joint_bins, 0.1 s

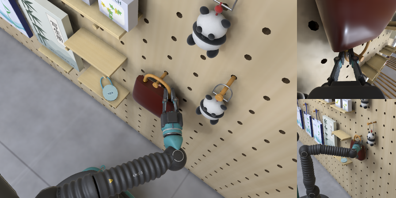R joints 30 -8 108 -86 -70 75, 556 -37 871, 77 64 0, -63 77 -7, 11. Torso joints 25. Camera 151 -195 1734, 36 21 -91, 61 -79 5

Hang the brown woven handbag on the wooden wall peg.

128 128 128 128 128 128 95 128
